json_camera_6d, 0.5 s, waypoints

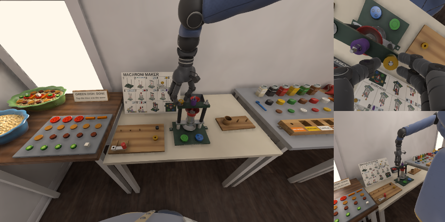R 76 -61 577, 0 74 67, -87 33 -37, 32, tips 0 -28 177, 15 26 178, -15 26 178. Head 8 42. Camera 587, 0 -74 -67
{"arm": {"position": [0.076, -0.061, 0.577], "rotation": [0.492, 0.585, -0.645, -0.870, 0.328, -0.367], "gripper": 0.032, "thumb": [0.000, -0.028, 0.177], "index": [0.015, 0.026, 0.178], "middle": [-0.015, 0.026, 0.178]}, "head": [0.139, 0.730]}

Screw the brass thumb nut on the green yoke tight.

{"arm": {"position": [0.073, -0.062, 0.578], "rotation": [0.996, 0.065, -0.064, -0.091, 0.671, -0.736], "gripper": 0.032, "thumb": [0.000, -0.028, 0.176], "index": [0.015, 0.026, 0.178], "middle": [-0.015, 0.026, 0.178]}, "head": [0.138, 0.730]}
